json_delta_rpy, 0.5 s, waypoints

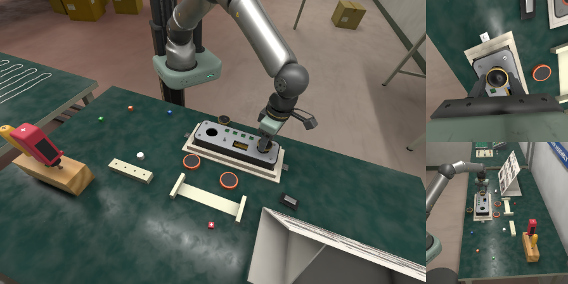R 688 -8 84, 0 0 -100, 37 -93 0, 49. Base. Camera 933 -393 550, -53 38 -76, 52 85 6

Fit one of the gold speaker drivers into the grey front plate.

{"arm": {"position": {"x": 0.0, "y": 0.0, "z": -5.3}, "rotation": {"roll": 0.0, "pitch": 0.0, "yaw": 0.5}, "grip": 0.35}}
